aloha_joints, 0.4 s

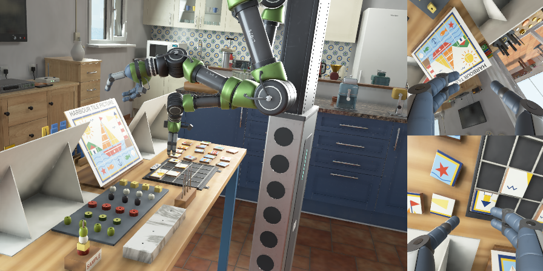R joints -21 -3 83 -40 -77 -88, 439 -154 57, 1 3 -100, -46 89 2, 53, tips 0 -36 145, 12 34 146, -12 35 147. L joints -3 -35 141 -51 -45 -89, 432 264 366, 75 -3 -66, 39 82 42, 53, tips 0 36 145, 12 -35 147, -12 -34 146. Torso joints 813. Base. Camera -377 1320 588, 40 -88 -26, -90 -43 9
[-0.060, -0.609, 2.458, -0.892, -0.793, -1.560, 0.42, 0.000, 0.036, 0.145, 0.012, -0.035, 0.147, -0.012, -0.034, 0.146, -0.364, -0.058, 1.453, -0.691, -1.348, -1.532, 0.42, 0.000, -0.036, 0.145, 0.012, 0.034, 0.146, -0.012, 0.035, 0.147, 0.813, 0.000, 0.000, 0.000]

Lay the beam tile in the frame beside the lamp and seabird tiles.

[-0.059, -0.609, 2.459, -0.893, -0.793, -1.559, 0.43, 0.000, 0.036, 0.145, 0.012, -0.036, 0.146, -0.012, -0.034, 0.146, -0.176, 0.048, 1.275, -0.691, -1.448, -1.331, 0.42, 0.000, -0.036, 0.145, 0.012, 0.034, 0.146, -0.012, 0.035, 0.147, 0.813, 0.000, 0.000, -0.001]
